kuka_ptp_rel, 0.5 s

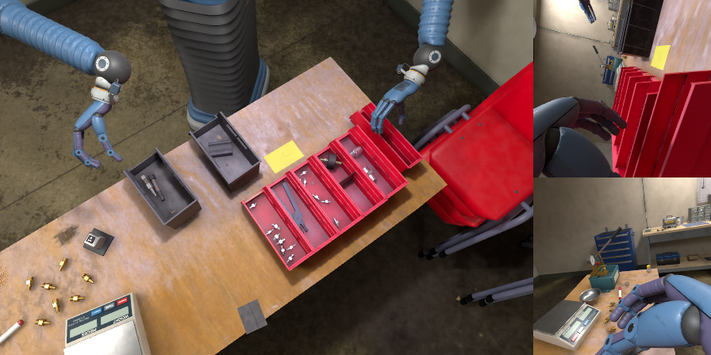R joints 100 28 -92 103 -150 84 -30, 873 19 327, 69 45 -58, 59 -80 8, 41, tips 15 13 144, 23 70 143, 6 70 142, -11 71 138. L joints 45 116 -74 107 -164 -28 -148, 477 779 124, 59 14 -80, -58 76 -29, 102, tips 15 17 141, 23 -100 142, 6 -100 142, -10 -101 137. Torso joints 306. Camera 1108 508 1138, -33 -8 -94, -23 97 0

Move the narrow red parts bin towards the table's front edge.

R: PTP_REL {A1 0.17, A2 -0.02, A3 0.09, A4 -0.03, A5 0.12, A6 0.05, A7 -0.11}
R: GRIP(41.4)
L: PTP_REL {A1 -1.98, A2 -1.07, A3 0.31, A4 -1.02, A5 3.09, A6 -0.27, A7 -3.43}
L: GRIP(92.7)
L: SET_thumb({thumb_x -0.1, thumb_y -6.3, thumb_z 2.5})
L: SET_index({index_x 0.0, index_y 4.7, index_z 0.0})
L: SET_middle({middle_x 0.0, middle_y 4.7, middle_z 0.0})
L: SET_ring({ring_x 0.1, ring_y 4.7, ring_z -0.1})
SET_torso({t1 -1.8})
